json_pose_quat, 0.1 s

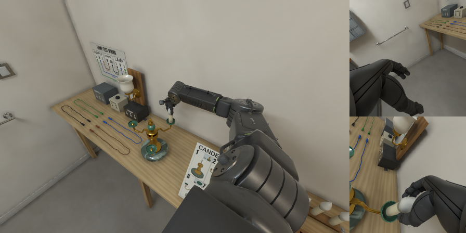R 518 -568 1061, -3 1 -100, 83 -56 -3, 29, tips 10 16 104, 20 57 106, 4 58 106, -8 33 49, -19 34 45. L 403 300 1098, 0 -28 -96, -100 -1 0, 65, tips 13 -1 104, 20 -78 106, 5 -78 105, -8 -34 55, -18 -33 50. Base. Head -53 41. Camera 104 -67 1594, 45 -60 -66, -79 -61 0
{"right": {"position": [0.518, -0.568, 1.061], "rotation": [0.014, -0.883, -0.469, 0.011], "gripper": 0.029, "thumb": [0.010, 0.016, 0.104], "index": [0.020, 0.057, 0.106], "middle": [0.004, 0.058, 0.106], "ring": [-0.008, 0.033, 0.049], "little": [-0.019, 0.034, 0.045]}, "left": {"position": [0.403, 0.300, 1.098], "rotation": [0.098, 0.705, -0.695, 0.098], "gripper": 0.065, "thumb": [0.013, -0.001, 0.104], "index": [0.020, -0.078, 0.106], "middle": [0.005, -0.078, 0.105], "ring": [-0.008, -0.034, 0.055], "little": [-0.018, -0.033, 0.050]}, "base": [0.000, 0.000, 0.000], "head": [-0.918, 0.721]}

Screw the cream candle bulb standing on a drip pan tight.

{"right": {"position": [0.519, -0.571, 1.063], "rotation": [0.009, -0.700, -0.714, 0.007], "gripper": 0.041, "thumb": [0.012, 0.012, 0.104], "index": [0.020, 0.065, 0.106], "middle": [0.005, 0.067, 0.105], "ring": [-0.008, 0.034, 0.052], "little": [-0.018, 0.033, 0.047]}, "left": {"position": [0.402, 0.300, 1.098], "thumb": [0.013, -0.001, 0.105], "index": [0.020, -0.077, 0.105], "ring": [-0.009, -0.034, 0.055], "little": [-0.017, -0.033, 0.050]}}
